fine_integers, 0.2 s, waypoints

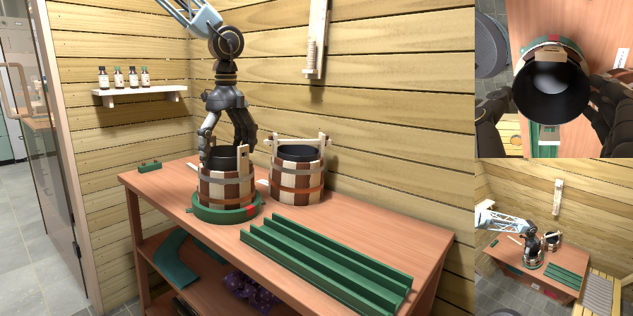R 562 -481 968, 1 0 -100, 77 -63 0, 126, tips 0 -79 175, 30 62 178, 0 70 178, -30 63 178. Camera -203 -622 1191, 94 14 -31, 14 -99 0
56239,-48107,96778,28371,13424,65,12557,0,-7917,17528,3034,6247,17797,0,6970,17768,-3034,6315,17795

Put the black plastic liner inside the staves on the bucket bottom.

56236,-47998,95875,28339,13417,95,11082,0,-6673,17731,3034,5546,17891,0,6459,17892,-3034,5600,17898
